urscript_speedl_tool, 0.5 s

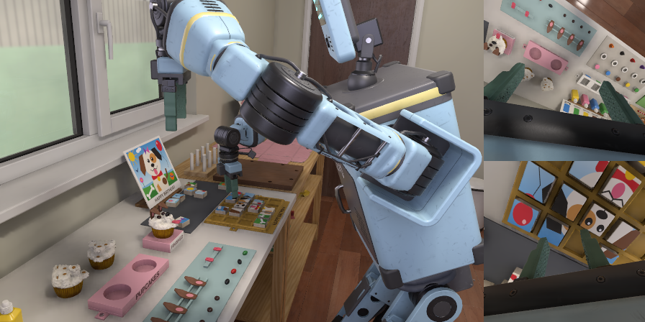R -24 554 1396, 9 100 4, 42 0 -91, 46. L -127 168 816, 0 100 0, -1 0 -100, 110. Base. Camera 605, 1 30 95, 100 -2 0

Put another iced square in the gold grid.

speedl(in_tool([-0.136, -0.182, -0.004, -0.05, -0.13, 1.27]), a=5) # right
rq_move(148) # right
speedl(in_tool([0.000, 0.000, 0.000, 0.00, 0.00, 0.00]), a=5) # left
rq_move(0) # left
set_base([0.000, 0.000, 0.000])
